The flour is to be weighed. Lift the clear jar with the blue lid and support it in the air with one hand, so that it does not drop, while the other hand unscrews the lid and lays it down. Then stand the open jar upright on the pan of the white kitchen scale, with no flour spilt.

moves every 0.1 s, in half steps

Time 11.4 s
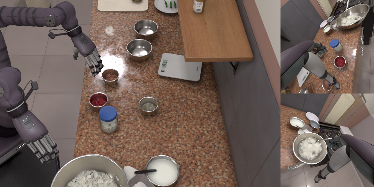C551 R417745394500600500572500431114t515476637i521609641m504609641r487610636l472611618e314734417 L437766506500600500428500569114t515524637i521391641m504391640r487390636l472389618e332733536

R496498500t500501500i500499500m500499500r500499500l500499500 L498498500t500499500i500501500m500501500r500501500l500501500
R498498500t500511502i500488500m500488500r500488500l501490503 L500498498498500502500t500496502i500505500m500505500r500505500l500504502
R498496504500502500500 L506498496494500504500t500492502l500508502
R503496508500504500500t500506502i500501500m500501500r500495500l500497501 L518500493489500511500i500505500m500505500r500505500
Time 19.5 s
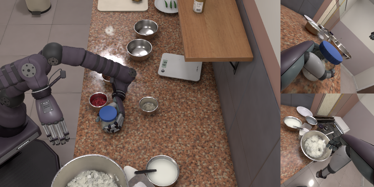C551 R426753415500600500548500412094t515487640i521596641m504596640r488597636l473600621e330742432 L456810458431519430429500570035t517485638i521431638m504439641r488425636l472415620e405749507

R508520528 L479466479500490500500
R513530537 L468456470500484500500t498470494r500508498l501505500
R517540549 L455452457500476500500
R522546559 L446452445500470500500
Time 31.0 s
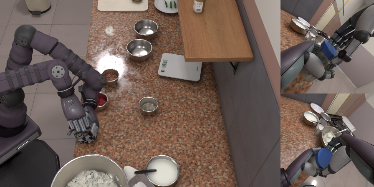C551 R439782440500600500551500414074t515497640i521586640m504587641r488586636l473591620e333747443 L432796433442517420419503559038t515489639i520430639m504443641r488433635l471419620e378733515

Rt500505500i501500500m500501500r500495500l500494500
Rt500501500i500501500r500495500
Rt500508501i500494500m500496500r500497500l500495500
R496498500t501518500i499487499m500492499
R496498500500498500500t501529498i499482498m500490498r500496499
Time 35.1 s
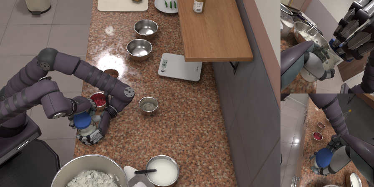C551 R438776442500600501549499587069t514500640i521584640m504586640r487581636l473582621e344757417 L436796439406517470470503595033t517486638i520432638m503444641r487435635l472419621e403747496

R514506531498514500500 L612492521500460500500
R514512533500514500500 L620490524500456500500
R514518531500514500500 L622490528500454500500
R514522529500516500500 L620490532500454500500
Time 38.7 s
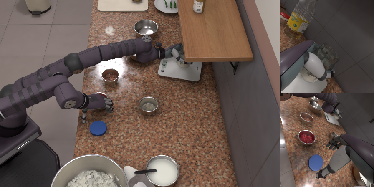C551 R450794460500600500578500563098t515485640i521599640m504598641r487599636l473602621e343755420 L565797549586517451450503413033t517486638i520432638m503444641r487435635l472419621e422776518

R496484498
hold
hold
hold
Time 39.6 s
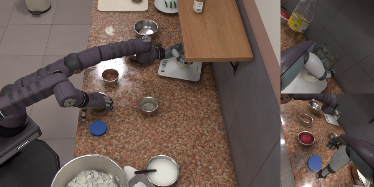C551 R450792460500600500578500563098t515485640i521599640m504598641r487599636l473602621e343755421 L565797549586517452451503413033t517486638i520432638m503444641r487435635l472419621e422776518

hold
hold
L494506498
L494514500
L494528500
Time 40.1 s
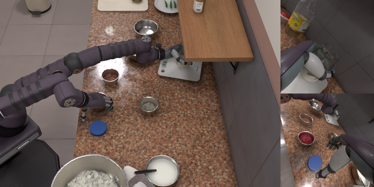C551 R450792460500600500578500563098t515485640i521599640m504598641r487599636l473602621e343755421 L564798548586517452451503413033t517486638i520432638m503444641r487435635l472419621e422775519

L496534500
L496534498e506516502
L494528500
L494516498
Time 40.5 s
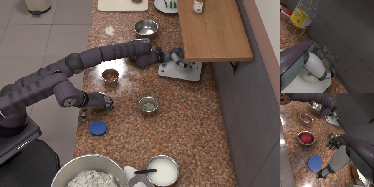C551 R450792460500600500578500563098t515485640i521599640m504598641r487599636l473602621e343755421 L564804548586517452451503413033t517486638i520432638m503444641r487435635l472419621e422777519

L494508498
L496504500
L496504500
hold
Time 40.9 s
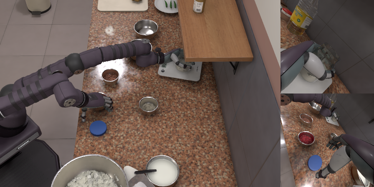C551 R450792460500600500578500563098t515485640i521599640m504598641r487599636l473602621e343755421 L564805548586516452450503413033t518486638i520432638m503444641r487435635l472419621e422778520

hold
Lt499488499i500506500m501508498r500501500
Lt499500500i500501500m500501500r500501500l500500501
Lt500502500i500498500m500498500r500498500l500498500
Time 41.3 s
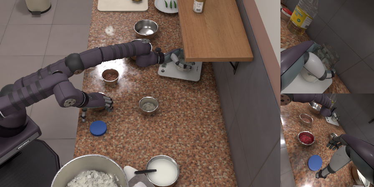C551 R450792460500600500578500563098t515485640i521599640m504598641r487599636l473602621e343755421 L564805549586517452450503413036t518488639i520430639m504443642r487434636l472419621e422778520

Lt499503500i500497500m500497500r500496500l500496500
Lt498509500i500490501m500485499r500488500l500492499
Lt497524500i500474501m500466497r500477500l500479499
Lt497530499i501467500m500471499r501476500l500479499
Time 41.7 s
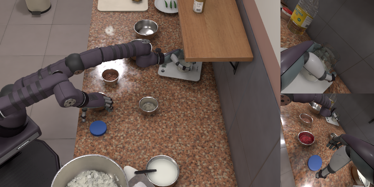C551 R450793460500600500578500563098t515485640i521599640m504598641r487599636l473602621e343755421 L564806548586517452450503413067t517501639i520415640m504424641r487420636l472406621e422778520

Lt498519499i501483500m500480499r500482500l501493500
Lt499506499i500501500m500493500r500493500l501503500
Lt500497501i500508501r500499500
Lt501496501i500506501r500501500l500502499
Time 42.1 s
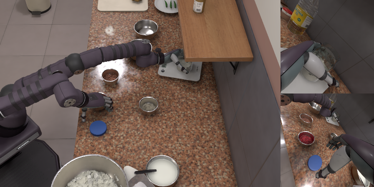C551 R450792460500600500578500563098t515485640i521599640m504598641r487599636l473602621e343755421 L564806549586517452450503413101t514519639i521402640m504404640r488403636l473399621e422778520

Ll500502500
hold
hold
L494496500t500508498i500486500m500486500r500486500l499488498
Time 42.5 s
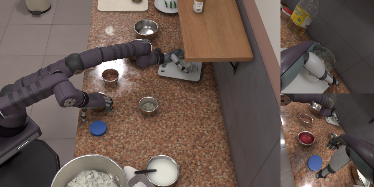C551 R450792460500600500578500563098t515485640i521599640m504598641r487599636l473602621e343755421 L564806549586517452450503413097t515516639i521405641m504404640r488404636l473401621e422778520

L488494505
L479490513
L465484522
L452474529
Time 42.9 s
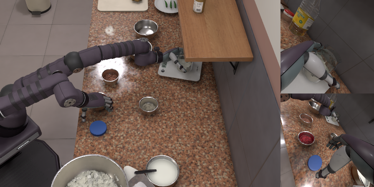C551 R450792460500600500578500563098t515485640i521599640m504598641r487599636l473602621e343755421 L562805551586517452451503413114t515524637i521391641m504391640r488390636l472391619e421775520

L438458534
L428444539
L422430539
L420420539
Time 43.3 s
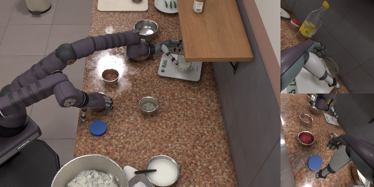C551 R450792460500600500578500563098t515485640i521599640m504598641r487599636l473602621e343755421 L550796558586517452451503413114t515524637i521391641m504391640r488390636l472391619e413763522

L418412538
L426416531
L439428524
L459450517
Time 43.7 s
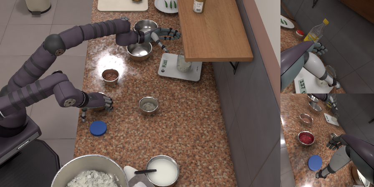C551 R450792460500600500578500563098t515485640i521599640m504598641r487599636l473602621e343755421 L539783563586516452451503413114t515524637i521391641m504391640r488390636l472391619e402751523

L477472510
L488488505
hold
hold
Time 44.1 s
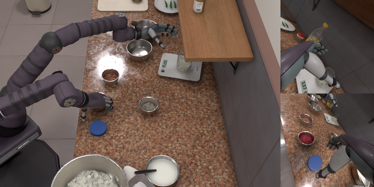C551 R450792460500600500578500563098t515485640i521599640m504598641r487599636l473602621e343755421 L535778565586517452451503413114t515524637i521391641m504391640r488390636l472391619e400749523

hold
hold
hold
L498496500
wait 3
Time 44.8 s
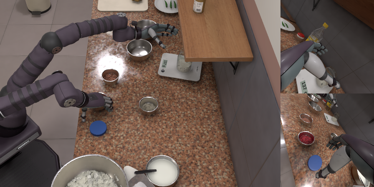C551 R450792460500600500578500563098t515485640i521599640m504598641r487599636l473602621e343755421 L535778565586517452451503413114t515524637i521391641m504391640r488390636l472391619e400749523

L498496498
hold
hold
hold
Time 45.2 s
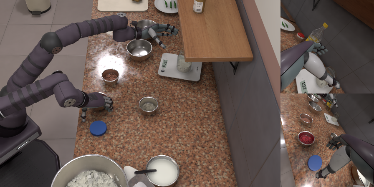C551 R450792460500600500578500563098t515485640i521599640m504598641r487599636l473602621e343755421 L535778565586517452451503413114t515524637i521391641m504391640r488390636l472391619e400749523

hold
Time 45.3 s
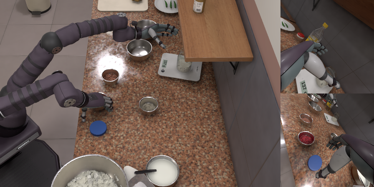C551 R450792460500600500578500563098t515485640i521599640m504598641r487599636l473602621e343755421 L535778565586517452451503413114t515524637i521391641m504391640r488390636l472391619e400749523

hold
hold
hold
hold
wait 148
done
